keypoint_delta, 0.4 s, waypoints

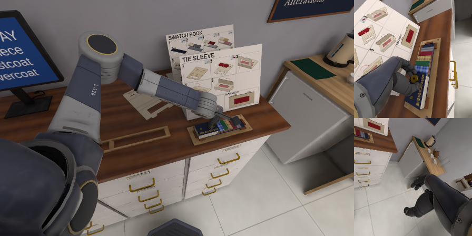R 499 364 -36, 0 100 -1, 51 0 86, 63, tips 15 8 124, 24 85 125, 6 86 125, -10 40 66, -21 39 60. L 158 540 414, 0 100 -1, -56 -1 -83, 24, tips 16 -28 124, 24 -67 125, 6 -67 125, -9 -41 57, -22 -41 51. Base. Head 21 50. Camera 603, 0 77 64, 100 0 0

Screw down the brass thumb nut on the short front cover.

R501500500502500503498501496t500500500i500500500m500500500r500500500l500500500 L503500500536500490462499511t500501500i500500500m500499500r499501503l500501503 B500500500 E500500
